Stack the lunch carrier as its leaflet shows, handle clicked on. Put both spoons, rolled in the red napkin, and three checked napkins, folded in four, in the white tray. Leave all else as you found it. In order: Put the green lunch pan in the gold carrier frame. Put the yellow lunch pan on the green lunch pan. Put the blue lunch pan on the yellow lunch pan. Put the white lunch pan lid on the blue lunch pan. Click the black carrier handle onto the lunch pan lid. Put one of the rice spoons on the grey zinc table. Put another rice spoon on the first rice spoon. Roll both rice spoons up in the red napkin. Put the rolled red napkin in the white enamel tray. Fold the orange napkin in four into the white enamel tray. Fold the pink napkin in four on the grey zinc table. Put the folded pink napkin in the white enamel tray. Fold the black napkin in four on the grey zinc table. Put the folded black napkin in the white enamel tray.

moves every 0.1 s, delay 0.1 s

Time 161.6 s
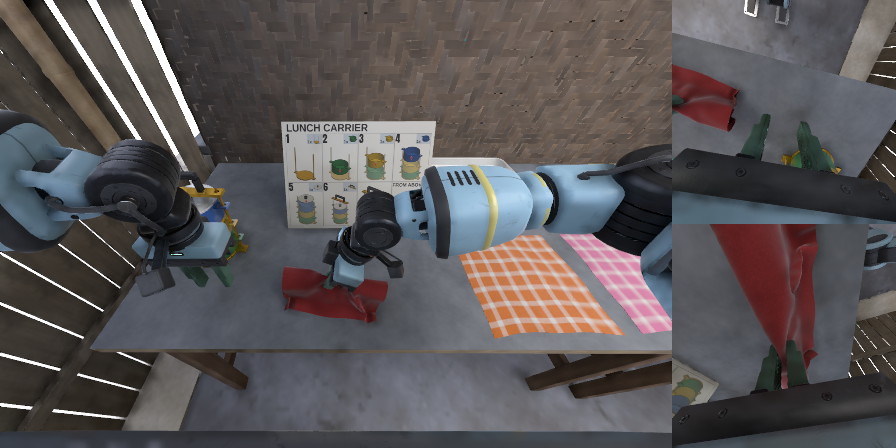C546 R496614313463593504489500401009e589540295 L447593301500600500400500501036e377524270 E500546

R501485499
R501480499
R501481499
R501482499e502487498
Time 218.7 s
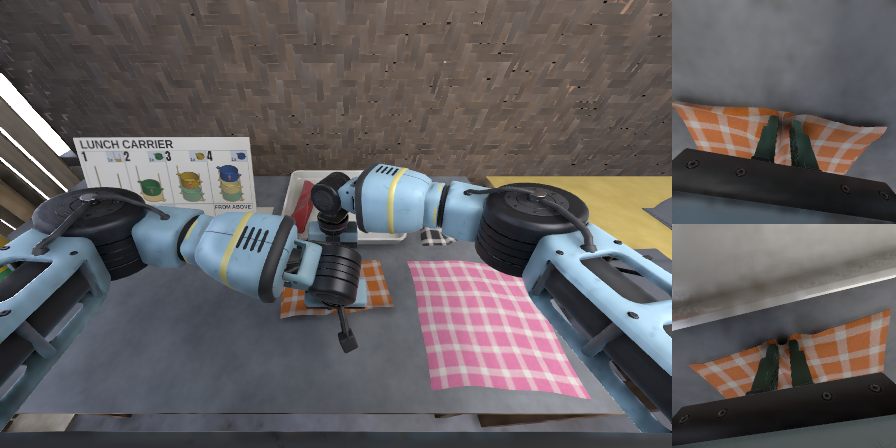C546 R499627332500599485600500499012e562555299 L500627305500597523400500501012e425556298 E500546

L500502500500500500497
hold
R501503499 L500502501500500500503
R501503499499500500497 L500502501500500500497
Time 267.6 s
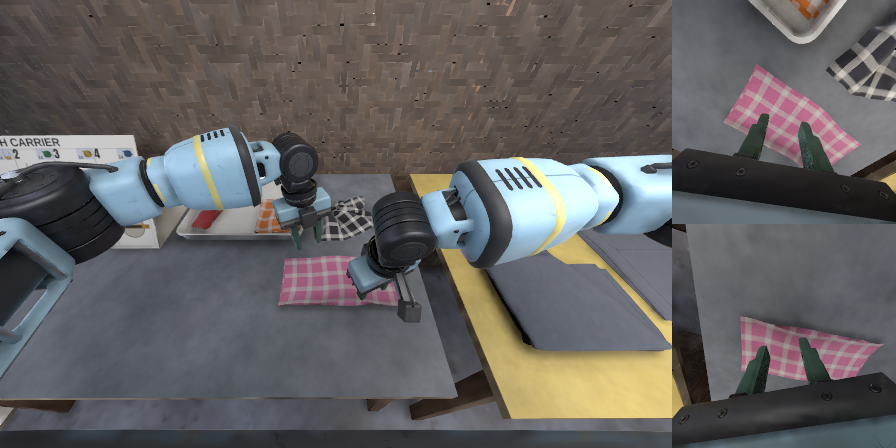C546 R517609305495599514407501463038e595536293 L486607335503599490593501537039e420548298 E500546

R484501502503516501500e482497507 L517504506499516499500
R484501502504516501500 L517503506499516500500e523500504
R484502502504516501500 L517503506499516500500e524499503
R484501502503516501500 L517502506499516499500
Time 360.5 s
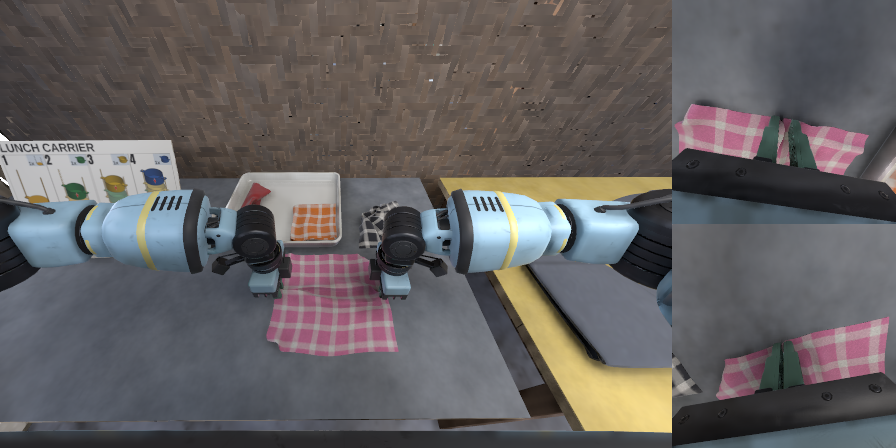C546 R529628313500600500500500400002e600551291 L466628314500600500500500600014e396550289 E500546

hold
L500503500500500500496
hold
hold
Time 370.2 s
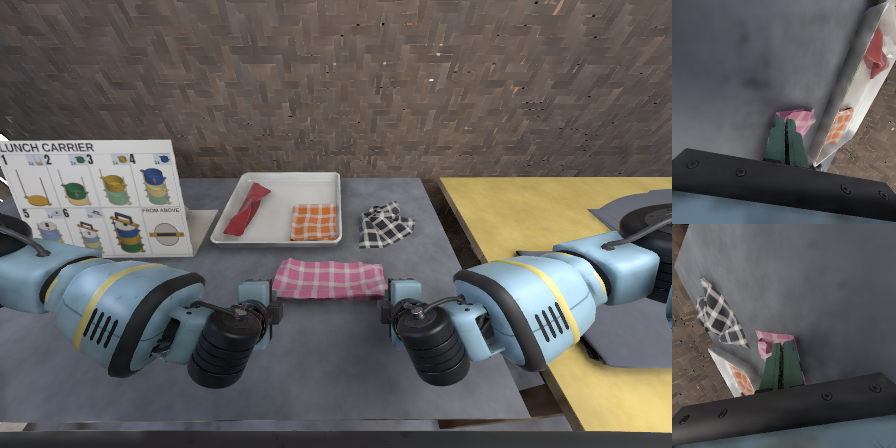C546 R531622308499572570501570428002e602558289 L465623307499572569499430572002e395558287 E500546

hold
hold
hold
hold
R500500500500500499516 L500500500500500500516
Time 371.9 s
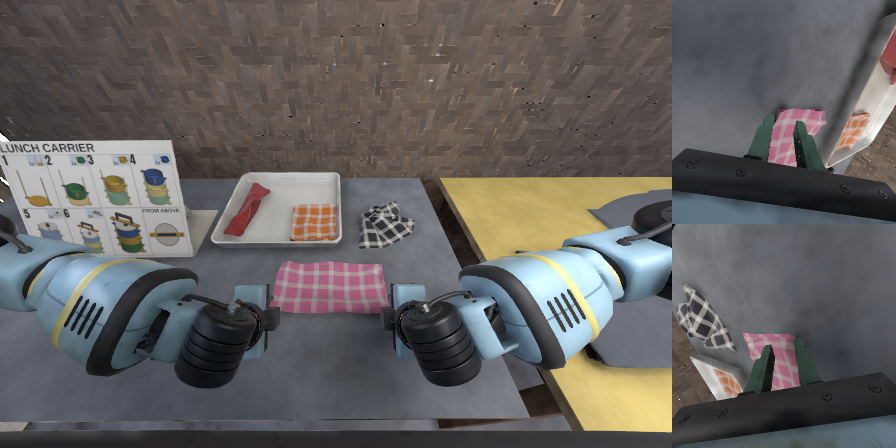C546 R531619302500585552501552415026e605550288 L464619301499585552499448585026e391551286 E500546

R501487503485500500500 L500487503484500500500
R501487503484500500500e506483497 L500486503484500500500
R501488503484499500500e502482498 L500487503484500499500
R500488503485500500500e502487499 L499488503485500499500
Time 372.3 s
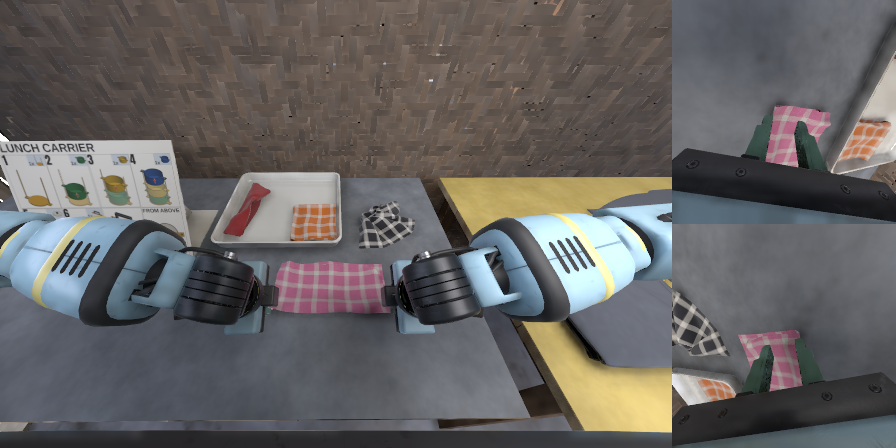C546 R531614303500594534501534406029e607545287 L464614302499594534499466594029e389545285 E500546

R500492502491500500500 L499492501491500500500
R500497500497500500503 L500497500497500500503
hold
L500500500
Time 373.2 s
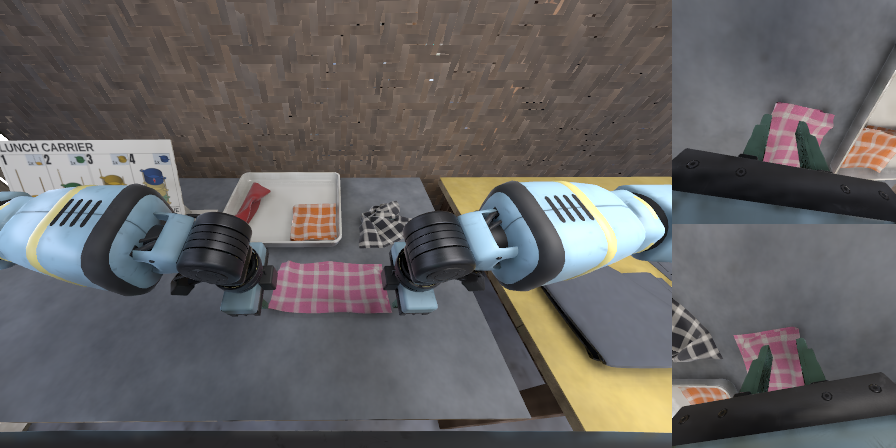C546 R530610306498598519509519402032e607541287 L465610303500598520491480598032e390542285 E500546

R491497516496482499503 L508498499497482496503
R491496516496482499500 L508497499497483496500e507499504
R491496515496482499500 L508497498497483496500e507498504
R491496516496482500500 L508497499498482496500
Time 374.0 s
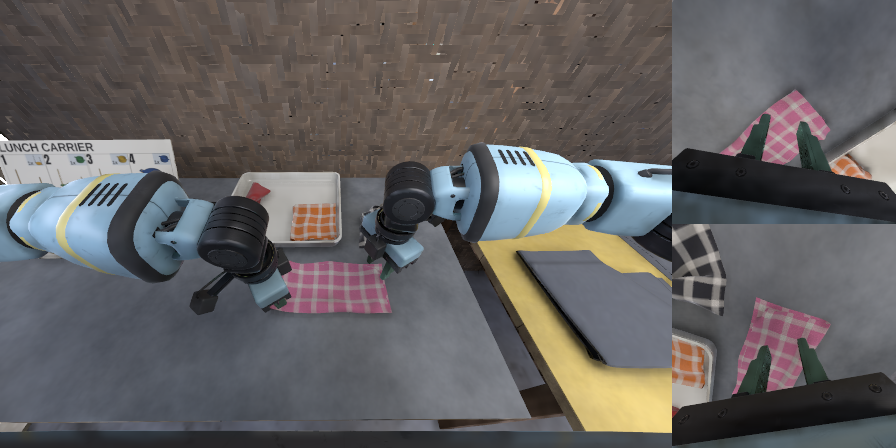C546 R523607320494600504558507419035e597540292 L472608302502599512441492581035e394543288 E500546

R492497516496481499503e483501507 L508498499498482496503
R492496516496482499500e484501506 L508497499497482496500
R491496515496482500500e483502506 L509497499497483496500
R488500511497483500500e481503506 L512500500500483497500
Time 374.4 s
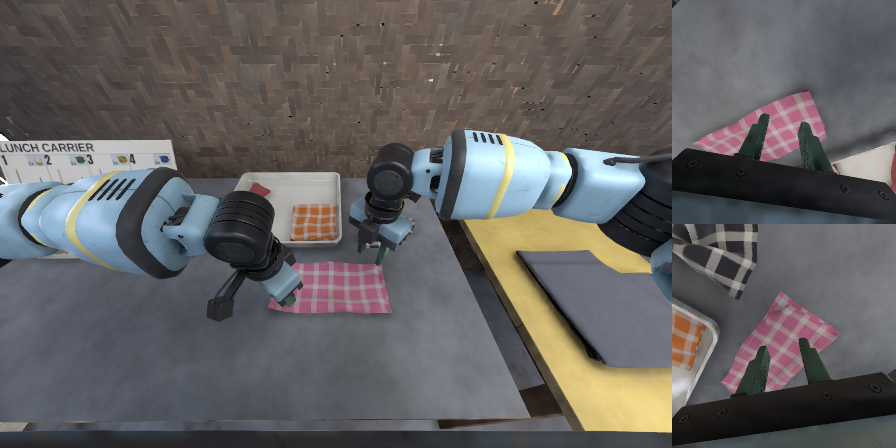C546 R519606326495600497576502435038e592540294 L475607302505599509424498564038e396544289 E500546

R485502508498483500500e479502506 L515501501502484498500
R483504505499483500500 L516502500503484499500
R483504505499484501500 L516503500503484499500
R483503505499484501500 L516502501504484499500
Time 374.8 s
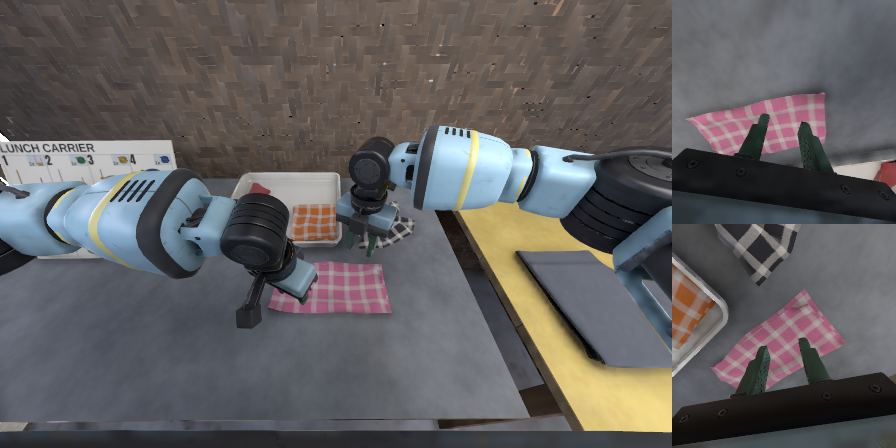C546 R514606329497600492590499457038e583542297 L481607302505599512410500544038e401545292 E500546

R483503505498484501500 L516502501504484499500
R483504505498484500500 L516502500503484499500
R483504506499484500500 L516503500503483499500
R483503505499484501500 L516502500503483499500
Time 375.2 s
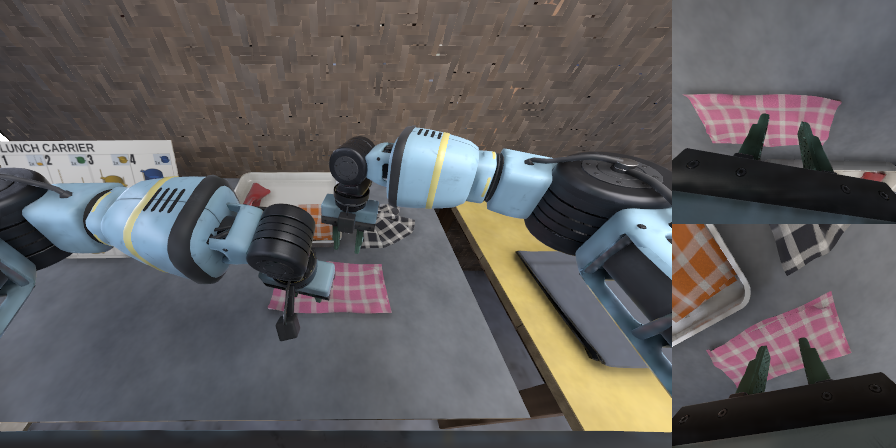C546 R505608332498599488598499482038e571545299 L488608302503598519402499518038e411547296 E500546

R484505504498485501500 L516504501503485499500
R483514500499490500500 L517514503502491499500
R484522496e484509500 L515522506e518510503
R490517497 L510516504
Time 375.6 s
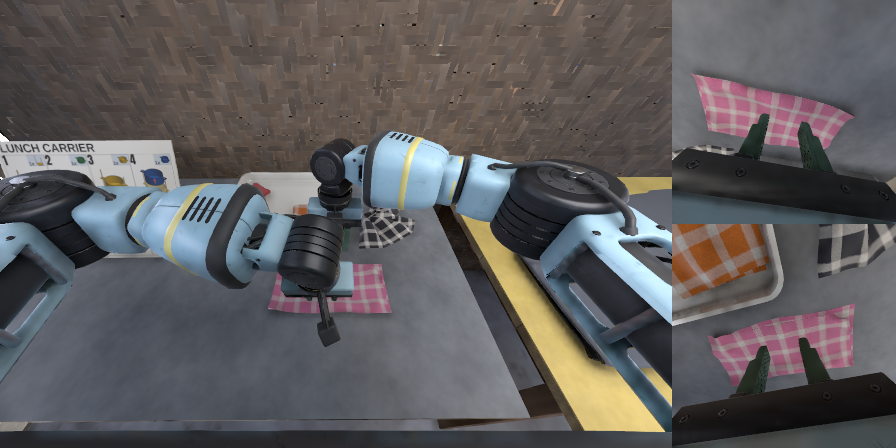C546 R498612333500599486600500500038e562548299 L495613303500597522400500500038e420551298 E500546

hold
L500500500
hold
R500500500
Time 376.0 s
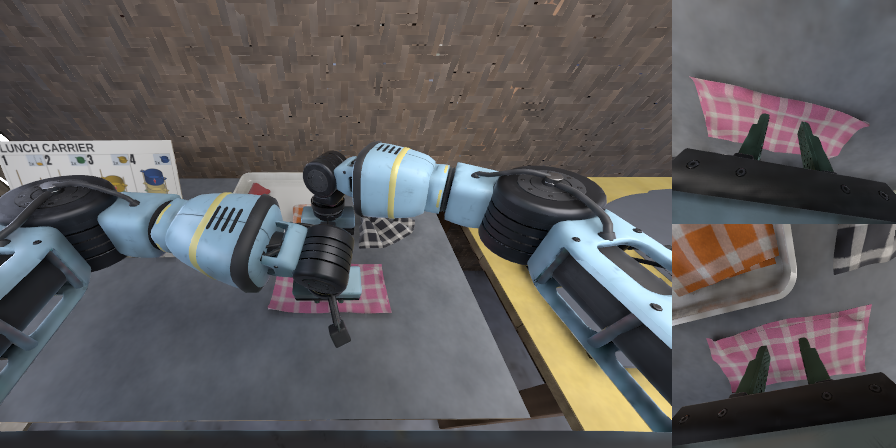C546 R497615332500599486600500500038e561549299 L497615304500597522400500500038e421551298 E500546

hold
R500504499500500500503 L500502500500500500503
R500512499 L499506500
R500517499 L499508500
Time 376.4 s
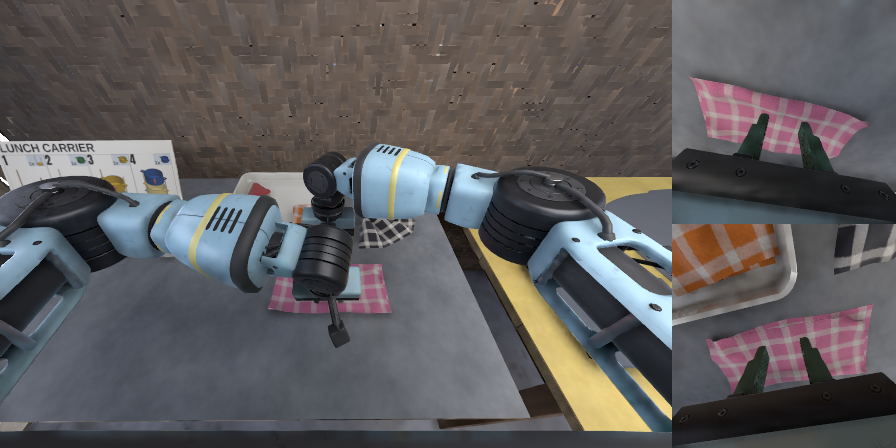C546 R497618332500599486600500500041e561550299 L497616304500597522400500500041e421552298 E500546

R499518498 L498509500
R499517498 L499508500
R500512500 L499506500
R500509500 L500504500
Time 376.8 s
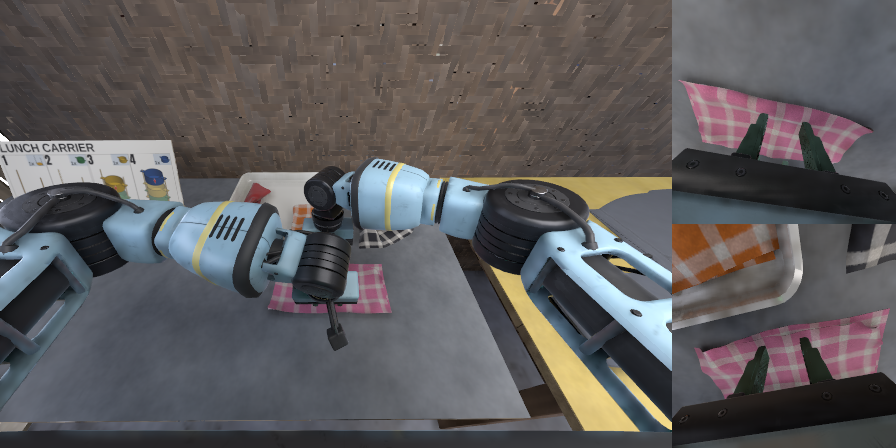C546 R496624331500599486600500500041e560554299 L496620304500597522400500500041e420554298 E500546

R500508500 L500504500
R500508500 L500504500
R501508500 L500504500
R500506500 L500503500
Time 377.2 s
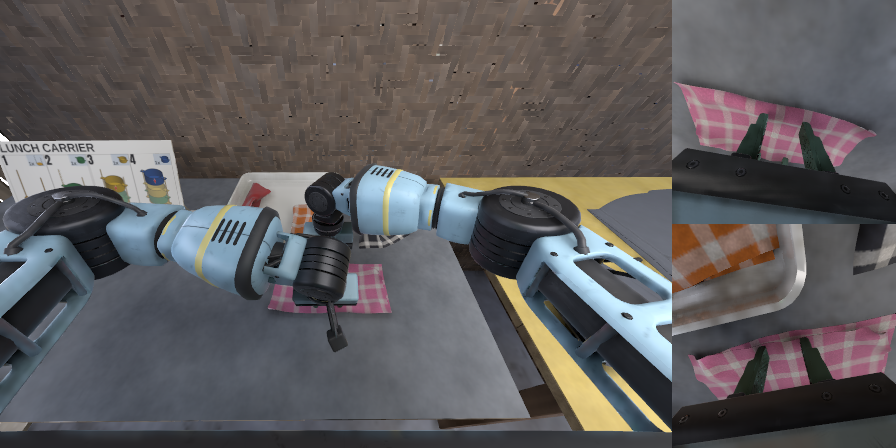C546 R496628331500599486600500500041e560556298 L496621304500597522400500500041e420555298 E500546

R500503500 L500502500
hold
hold
hold
L500502500
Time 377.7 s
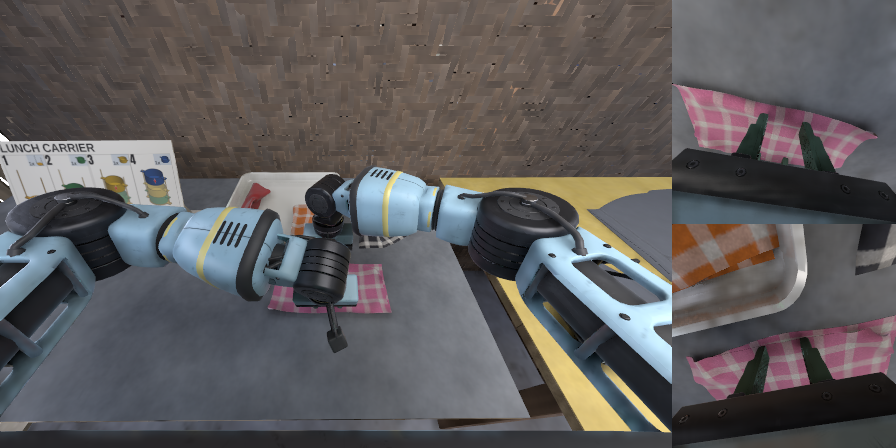C546 R496628332500599486600500500041e560556299 L496622304500597522400500500041e420555298 E500546

L500504500
L500506500
L500506500
L500506500
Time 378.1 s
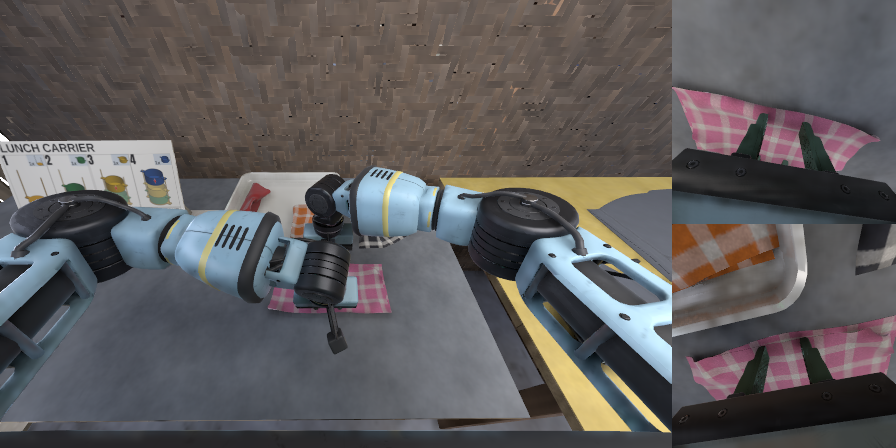C546 R496628332500599486600500500041e560556299 L496624304500597522400500500041e420556298 E500546

L500505500
L500506499
L500506499499500500500
L500506499
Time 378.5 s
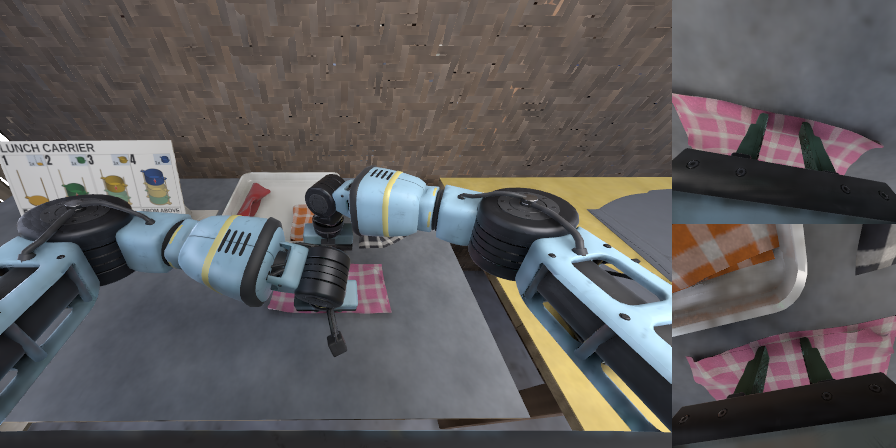C546 R496628332500599486600500500041e560556299 L496627303500598522400500500041e421558297 E500546

L500506499499500500500
hold
L500502499
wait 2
R500502500500500500493 L500502500499500500493
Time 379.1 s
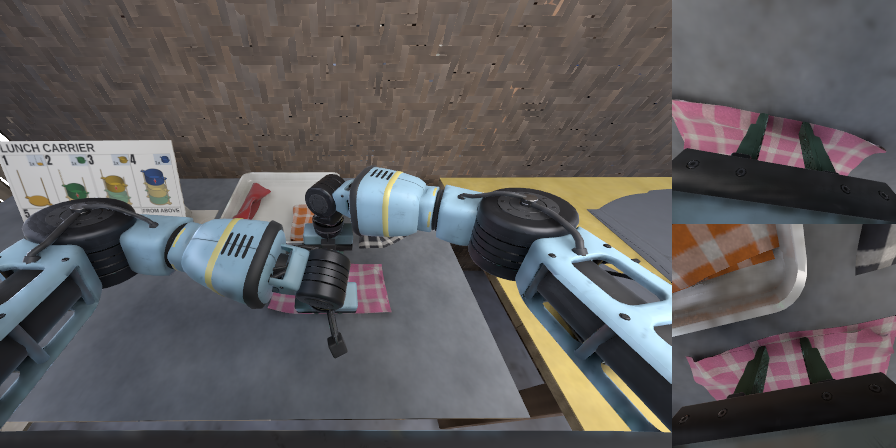C546 R496628332500599486600500500041e560556299 L496628303500598521400500500041e421559297 E500546

hold
hold
hold
R501502500500500500496 L500502500500500500496
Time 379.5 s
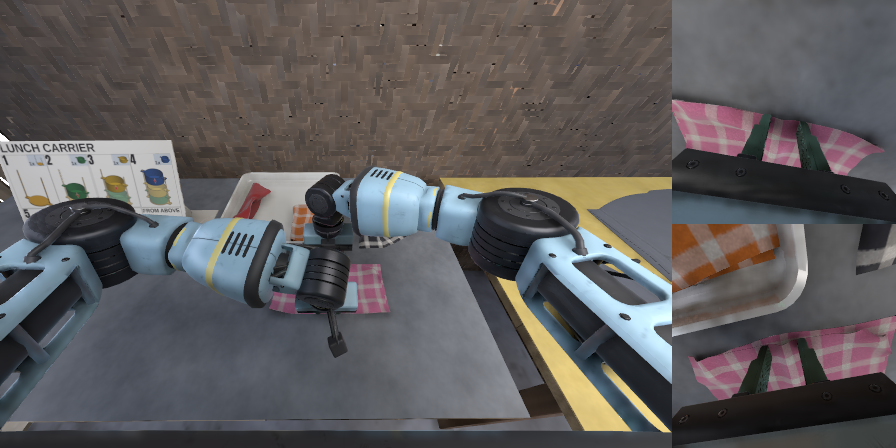C546 R496628332500599487600500500034e560556299 L496628303500598521400500500034e421559297 E500546

hold
hold
hold
R500502500499500500494 L500502500500500500494
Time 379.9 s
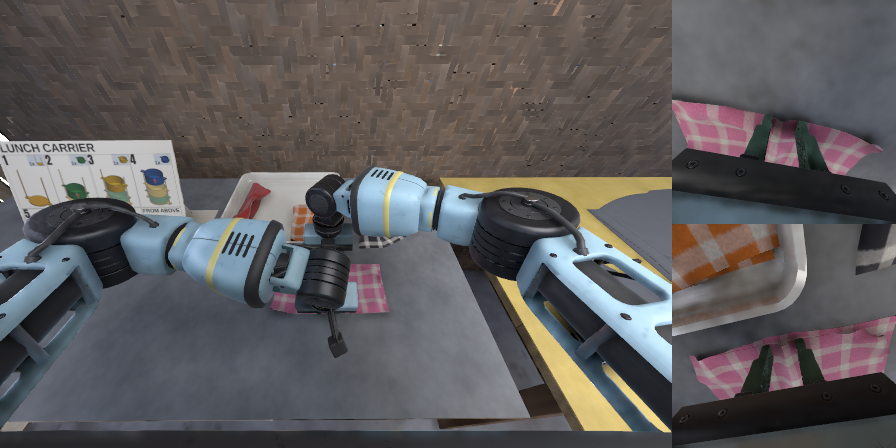C546 R496628332500599487600500500030e560556299 L496628303500598521400500500031e421559297 E500546

hold
hold
hold
R501502500500500500495 L500502500500500500495
hold
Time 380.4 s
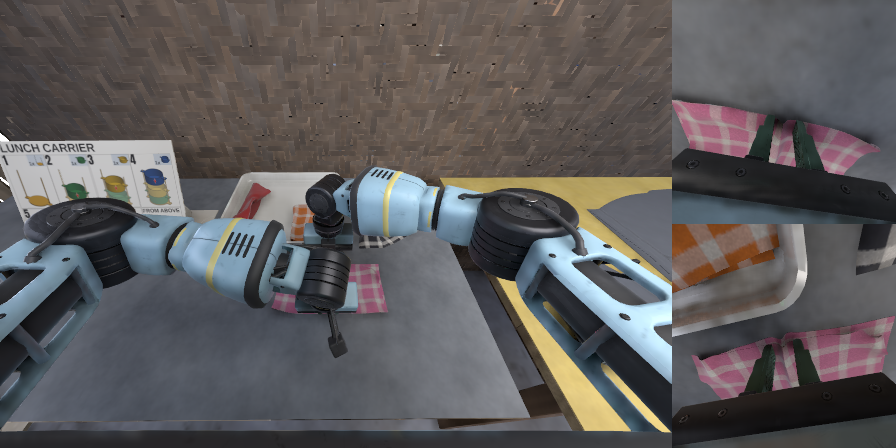C546 R496628332500599486600500500025e560557299 L496628303500598521400500500025e421559297 E500546

hold
hold
R500502500500500500494 L500502500500500499494
hold
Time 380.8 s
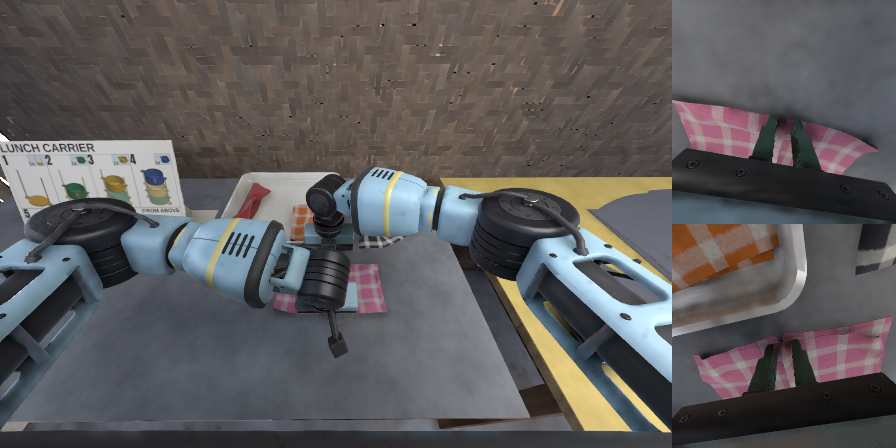C546 R496628332499599486600501500014e560557299 L496628303500598521400500500014e421559297 E500546

hold
hold
R500502500500500499496 L500502500500500500496
hold
R501502500500500500500
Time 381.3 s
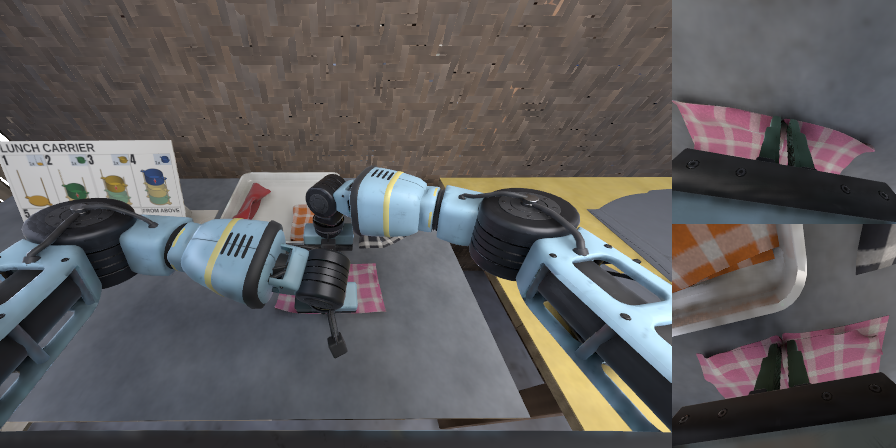C546 R496628332500599486600500500010e560556299 L496628303500598521400500500010e421559297 E500546

hold
R501502500500500500497 L500502500499500500497
R500502500
L500502500
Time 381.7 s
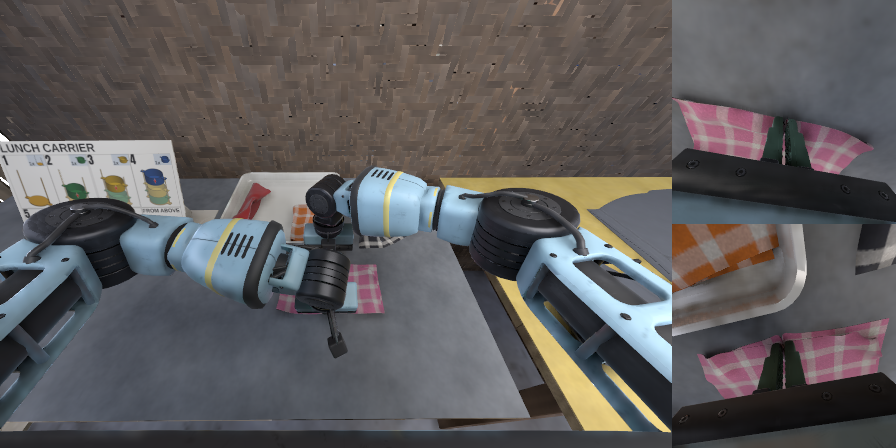C546 R496628332500599487600500500005e560556299 L496628303500598521400500500005e421559297 E500546

hold
R500502500499500500495 L500502500500500500495
hold
hold
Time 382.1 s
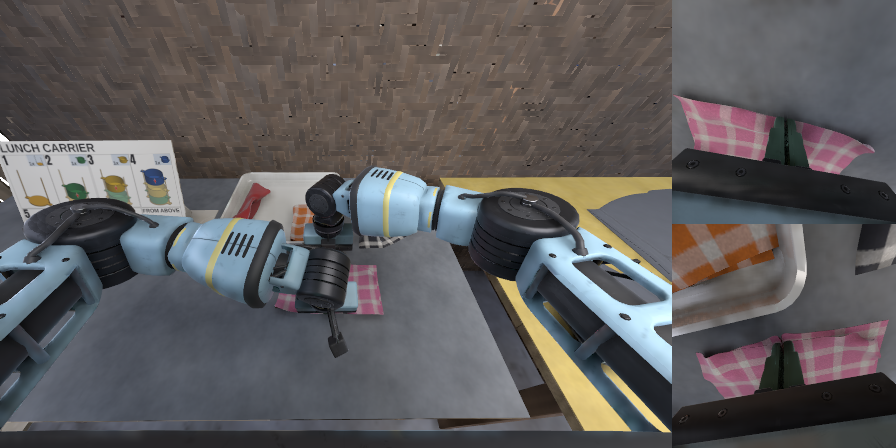C546 R496628332500599486600500500003e560557299 L496628303500598521400500500002e421559297 E500546

hold
R500498500 L500497500
R500493500e501492501 L499493500
R500489500 L500490500e499492501
R500488500 L500489499e500489502
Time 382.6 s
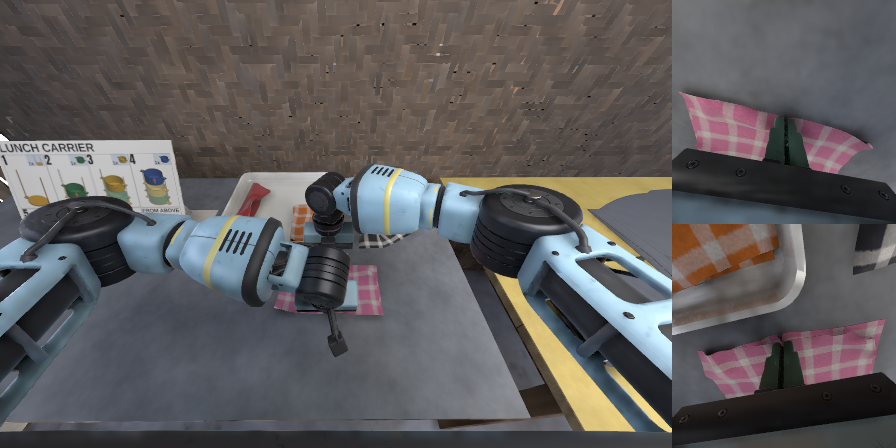C546 R496626331500599486600500500003e560555298 L496626303500598521400500500002e421558297 E500546

R500488500 L500488500e500491501
R501489500 L500489500
R500488500 L500489500
R500490500 L500490500
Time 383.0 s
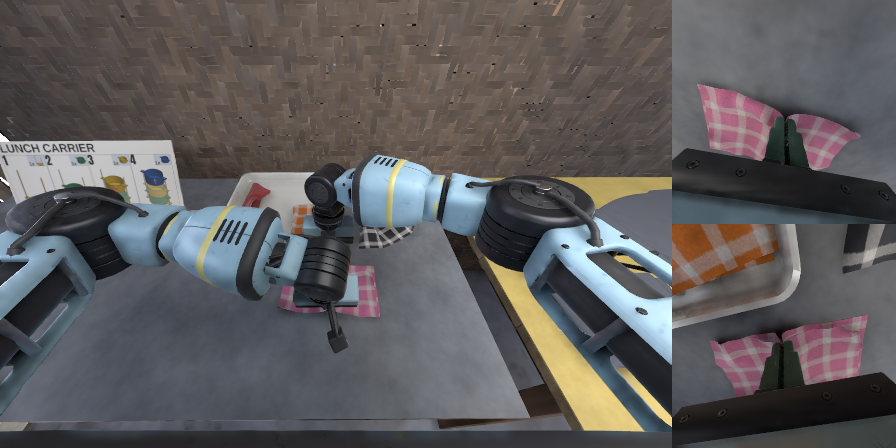C546 R496621331500599486600500500003e561552299 L496621303500598521400500500002e420554298 E500546

R500489500 L500489500
R500489500 L500489500
R500489500 L500489500
R500490500 L500490500
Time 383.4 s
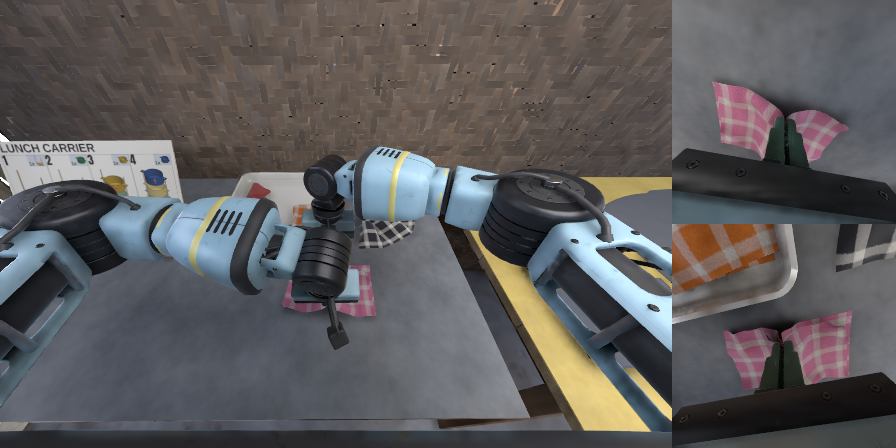C546 R496616331500599486600500500003e562549299 L496616303500598521400500500002e420552298 E500546

R500494500 L500494500
hold
hold
R500493500 L500493500
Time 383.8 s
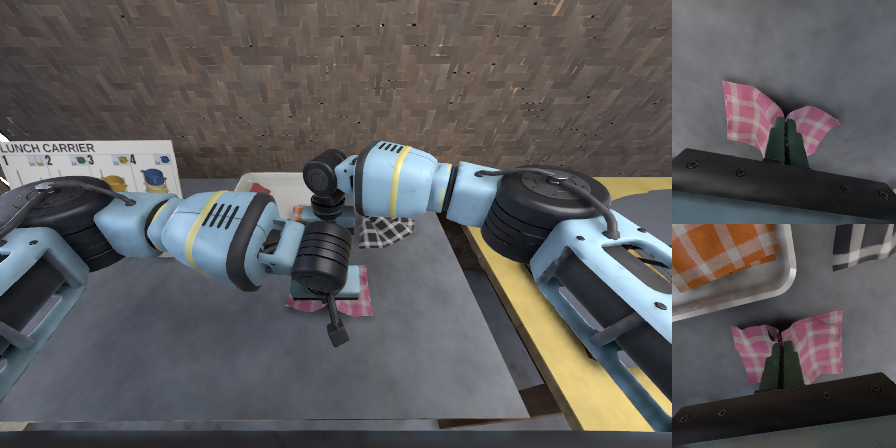C546 R496614331500599486600500500003e562549299 L496614303500598521400500500002e420551298 E500546

R500485500 L500485500
R500481500 L500481500
R500481500 L500482499e499487501
R500481500e501488500 L500482500
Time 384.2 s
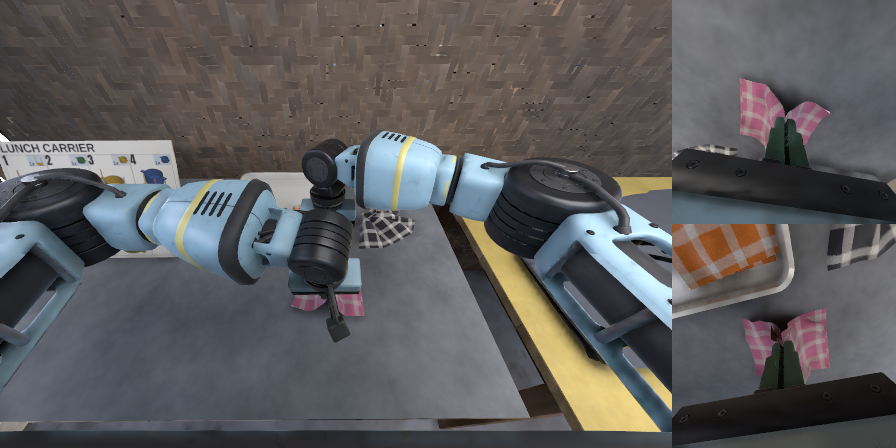C546 R496608332500599486600500500003e562546299 L496608303500598521400500500002e420548298 E500546

R500482500e502487499 L500481500
R500481500 L500481500
R500483499 L500483499
R500481500 L500481500
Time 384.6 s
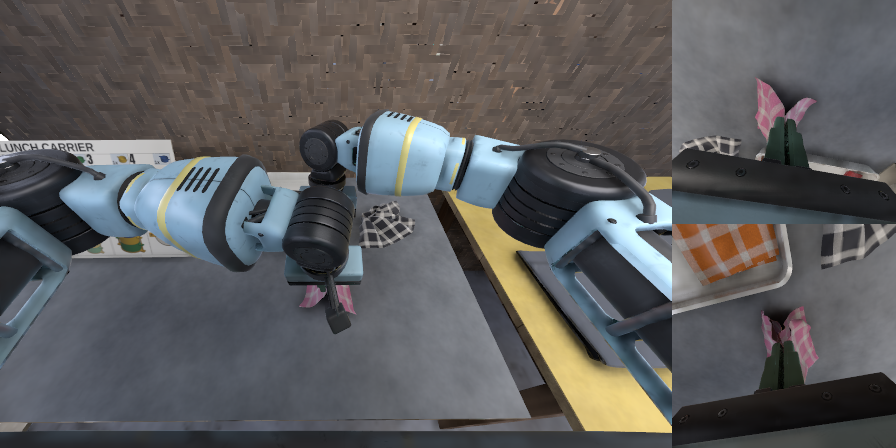C546 R496599331500599486600500500003e563540299 L496599303500598521400500500002e420542298 E500546

R500482500 L500482500
R500482500 L500482500
R500483500 L500483500
R500489500 L500489500
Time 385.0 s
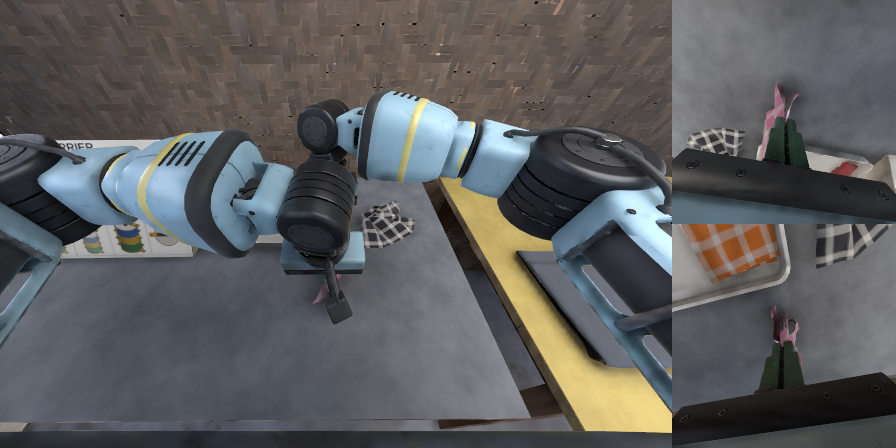C546 R496591331500599486600500500003e563536299 L496591303500598521400500500002e419538298 E500546

hold
hold
hold
hold
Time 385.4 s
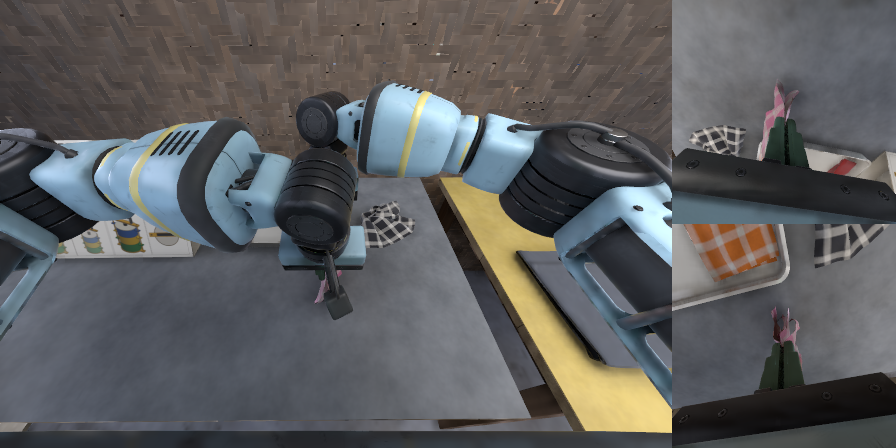C546 R496590331500599486600500500003e563536299 L496590303500598521400500500002e419537298 E500546

hold
hold
hold
hold
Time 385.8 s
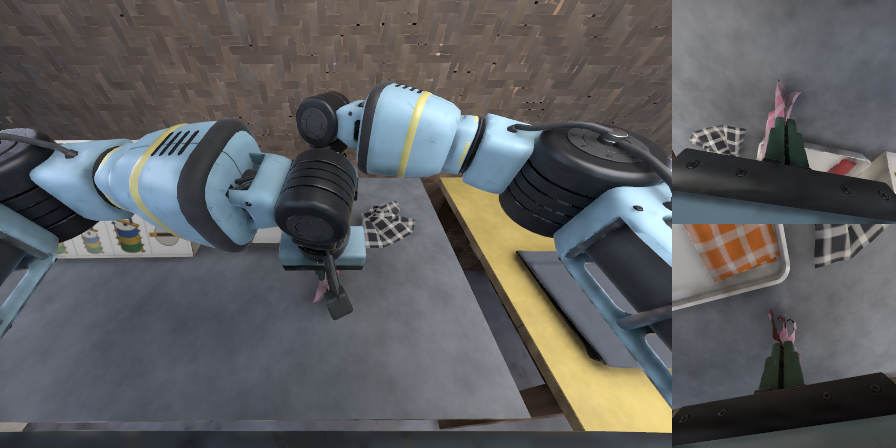C546 R496590331500599486600500500003e563536299 L496590303500598521400500500002e419537298 E500546

hold
hold
hold
hold
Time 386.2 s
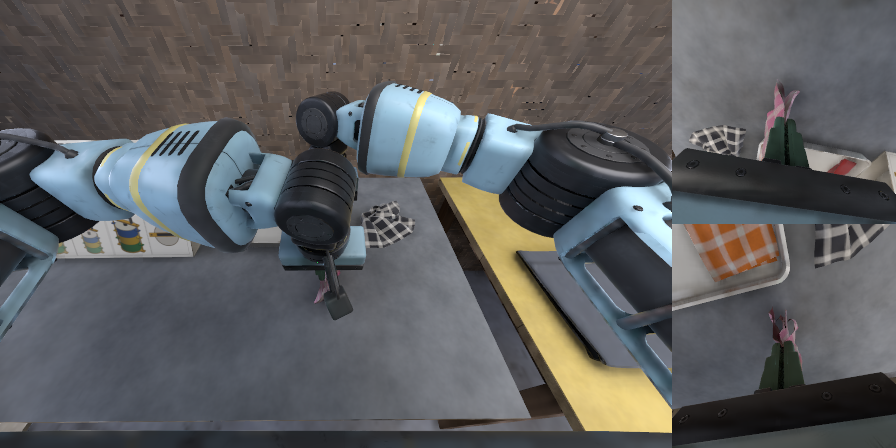C546 R496590331500599486600500500003e563536299 L496590303500598521400500500002e419537298 E500546

hold
R505497501500507500500 L497497502500508500500
R509493502500515500500 L494493503500515500500
R510491502500518500500e513493499 L493491504499518500500
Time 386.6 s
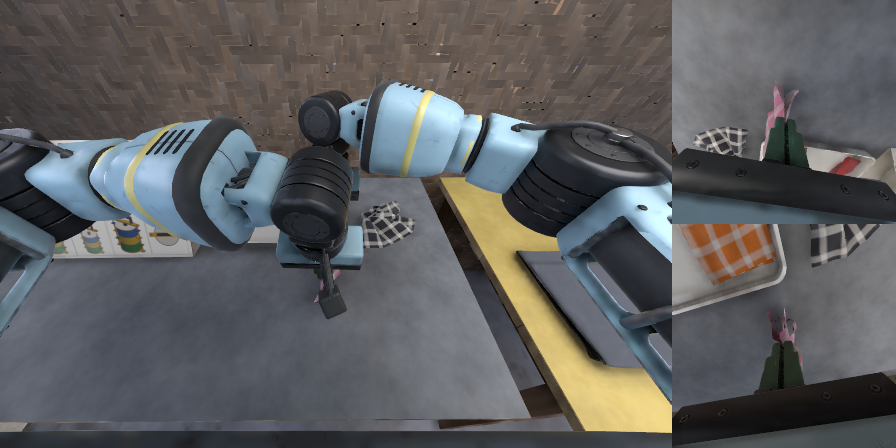C546 R498589332498599486599500489003e565536299 L495589303502598521401500511002e417537297 E500546

R510492501500517500500e514491498 L494492504499517500500
R510493501500517500500 L494493505499517500500
R510493500500518500500 L493493506500517500500
R510492499500518500500 L493492506499518500500e486495495
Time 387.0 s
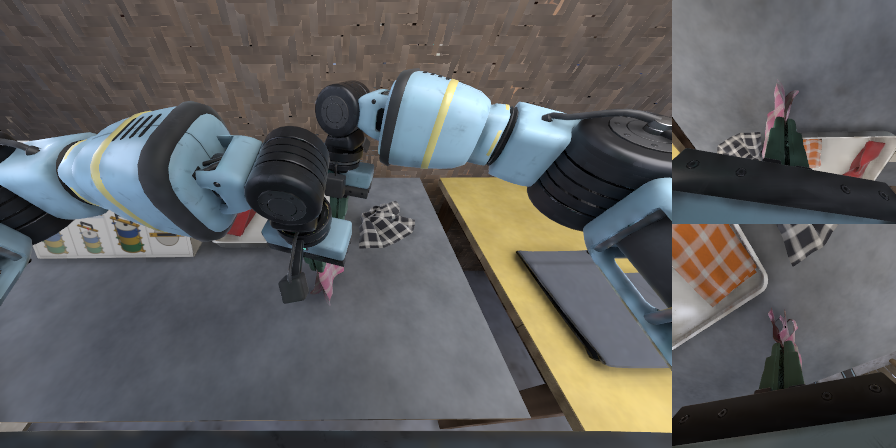C546 R502586332495599487593500464003e571533298 L492586305507598519407500536002e411537295 E500546

R510492499500518500500 L494492506499518500500e490497496
R509492499499517500500 L494492507500517500500e490499496
R509492498499517500500 L494492508500517501500
R508492498500517500500 L494492508500518501500
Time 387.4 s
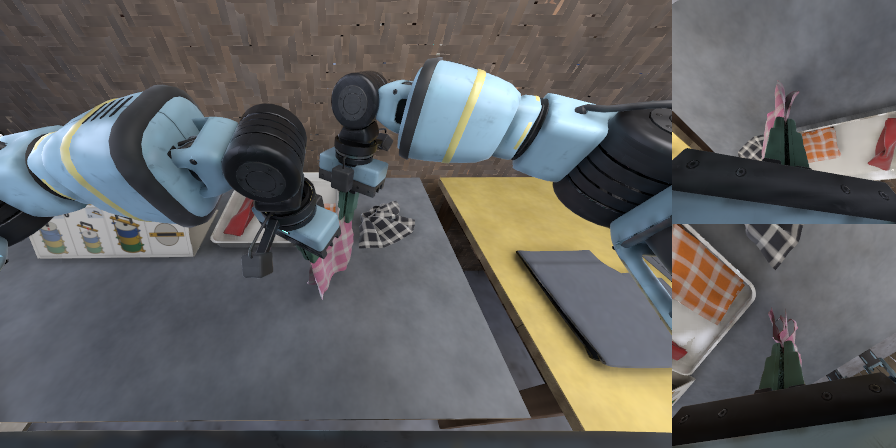C546 R507582332492599489581500441003e577531297 L490582309511598516419500559002e407536294 E500546

R509494497500518500500 L495494508499518501500
R508495497500518500500 L496496509499518500500
R507498497500517500500 L496499510500517500500
R507500496500517500500e513495496 L496500510500517501500
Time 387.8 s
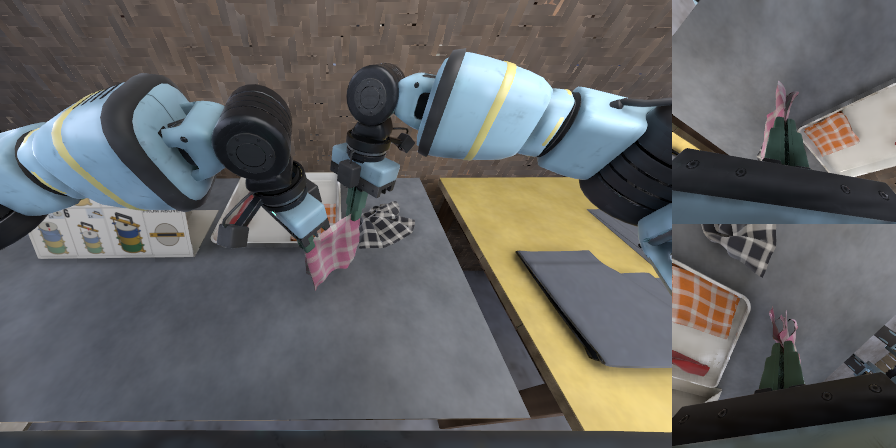C546 R510580330489599492563500422003e583529296 L488581312514598511437500578002e405537293 E500546

R507501496500517500500e512494496 L496499510500517501500
R507500495499518500500 L497499510500518501500
R506500495499518500500 L497500510500518500500
R505500495500517500500 L498501510499517500500
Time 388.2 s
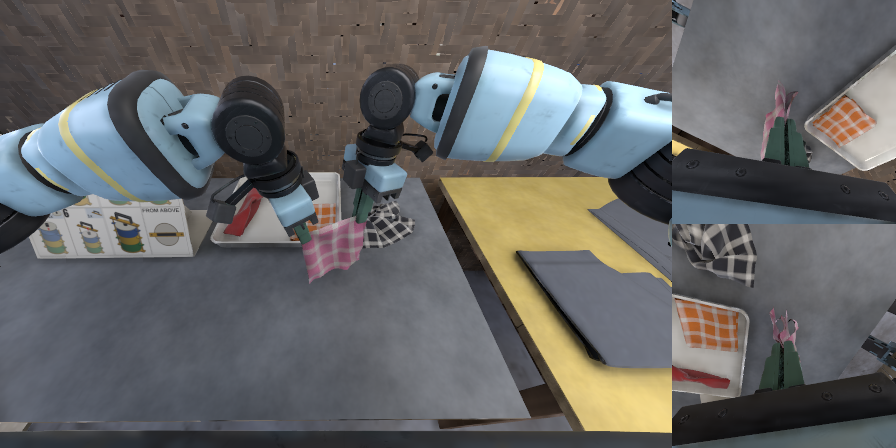C546 R513580328487599494540500408003e588527294 L486580317516598507460500592002e404538293 E500546

R505500495500517500500 L498500511500517501500e503499501
R505500495500518499500 L499500511500518501500e505498502
R504500495500517499500 L500500511500518501500
R503500494500517500500 L500501511500517501500
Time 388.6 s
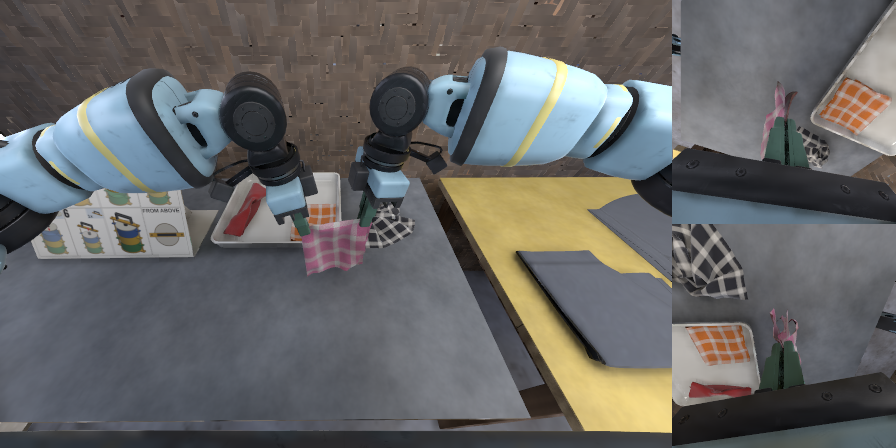C546 R514580326486599498516500401003e591526292 L486580321516599502485500599002e406539294 E500546

R503499495500516500500 L500499511500516501500
R502500497500510500500e502495498 L500500507500510501500
R501500499500504500500
hold
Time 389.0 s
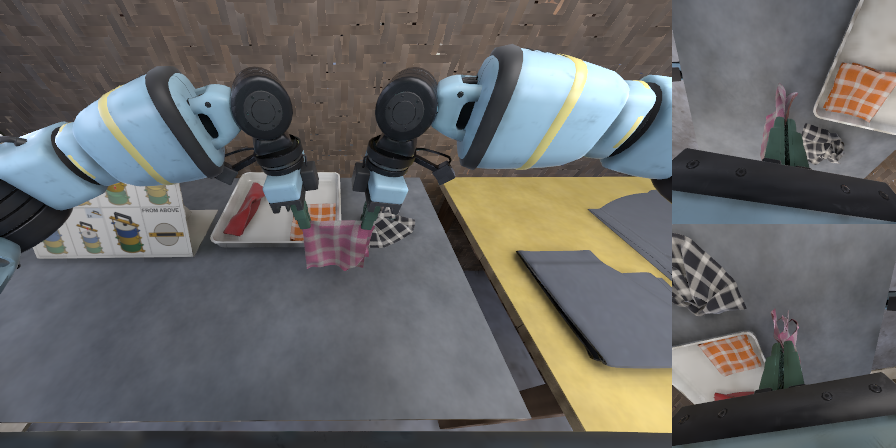C546 R515580324486599501500500400003e593524291 L486580324515599500500500600002e408539294 E500546

hold
hold
L499500500500500500500 B501501500
B509505500
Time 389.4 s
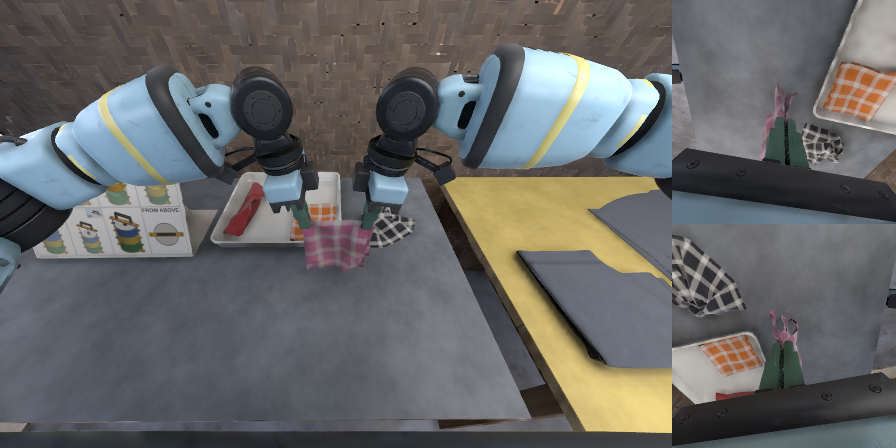C546 R515580324486599501499500400003e593524291 L486580324516599500500500600002e408539294 E500546

B521511500
B534518500
B544523501
B550526501
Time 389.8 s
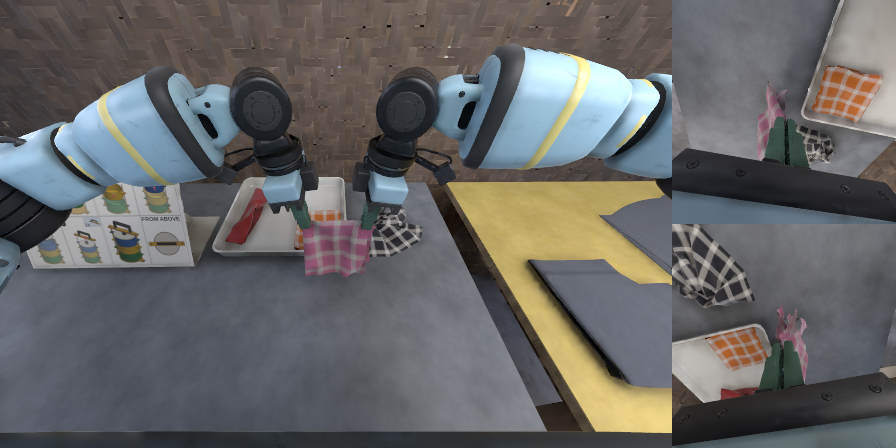C546 R515580324485599501499501400003e593524291 L486580324516599500500500600002e408539295 E500546

B550526500
B545524500
R501500499 B535519500
B522512500
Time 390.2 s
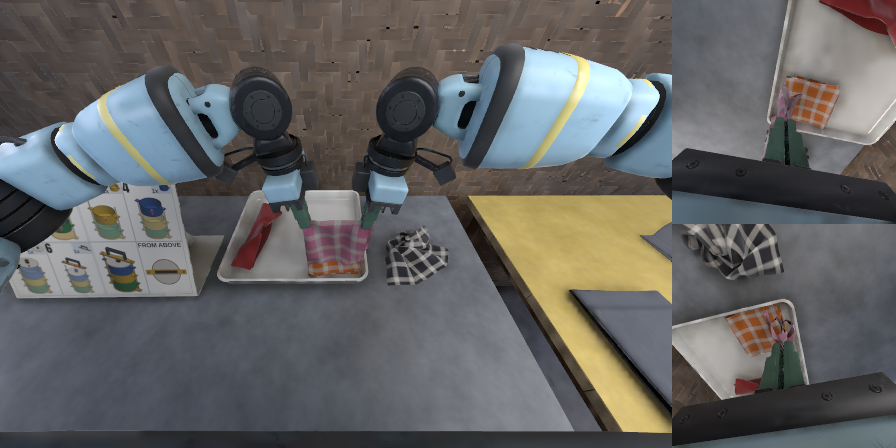C546 R515580324486599500499500400003e594524290 L486580324516599499501501600002e408539293 E500546

hold
hold
hold
hold
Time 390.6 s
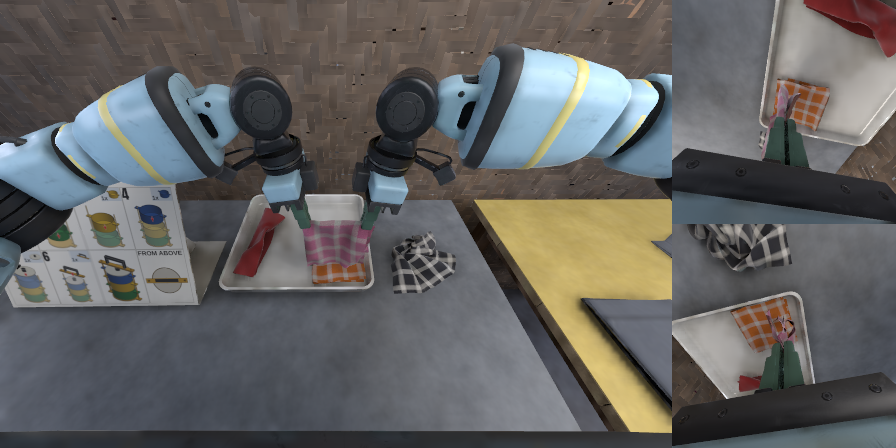C546 R515580324485599501499501400003e593524292 L486580325516599500501500600002e408539295 E500546

hold
hold
hold
R500500499500500500500 L500500499500500500500
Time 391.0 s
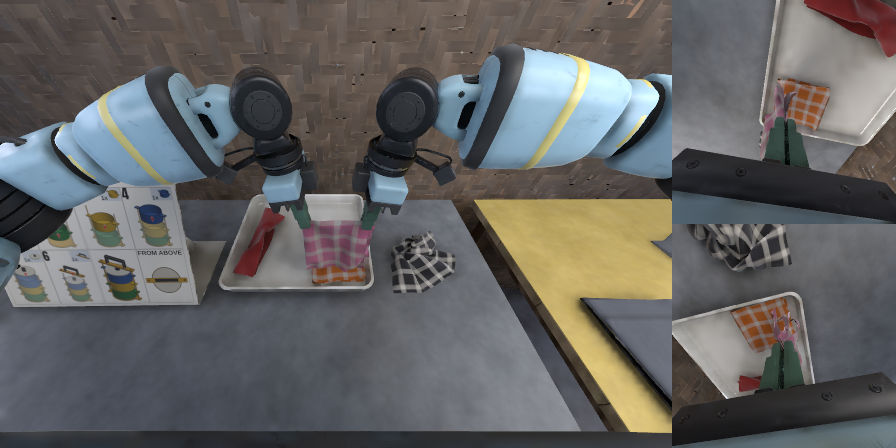C546 R515580324486599500499500400003e593524291 L486580324516599500501500600002e408539294 E500546

R500500500 L500500500
hold
R500500504501500500500 L500500504502500500500
R500500513504500500500 L500500513505500501500
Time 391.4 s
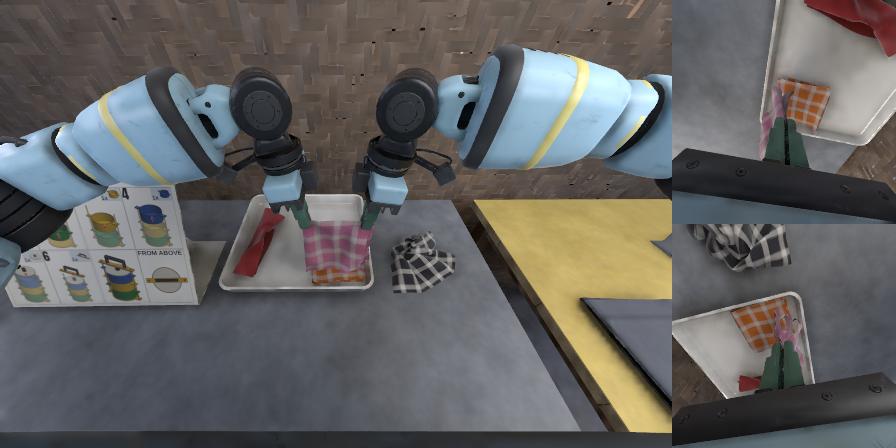C546 R515580325485599501499501400003e593524291 L486580325516599500501499600002e408539294 E500546

R500500522507500499500 L499500522507499501500
R501500526509500499500 L499500525508499501500
R501501526509500499500 L499501525509500501500
R501501525509500500500 L500501525510500501500
